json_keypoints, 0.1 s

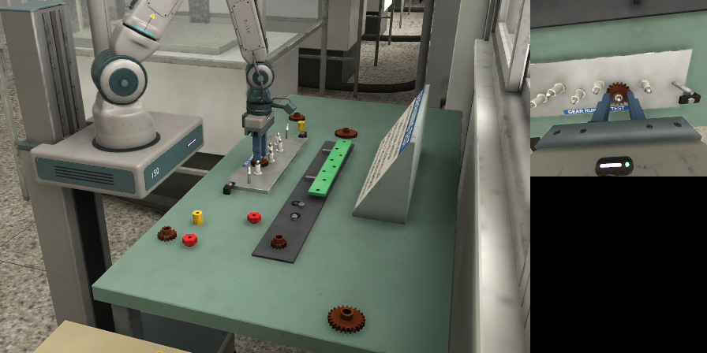R 339 205 46, 0 0 -100, -1 -100 0, 30. Base. Camera 783 -1083 632, -29 86 -43, 95 31 0
{"arm": {"points": [339.1, 205.4, 166.3, 338.9, 230.2, 46.2, 338.4, 180.3, 46.3]}, "base": [0.0, 0.0, 0.000]}

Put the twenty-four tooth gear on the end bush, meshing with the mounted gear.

{"arm": {"points": [342.3, 199.2, 193.2, 342.1, 224.1, 73.1, 341.6, 174.1, 73.2]}}
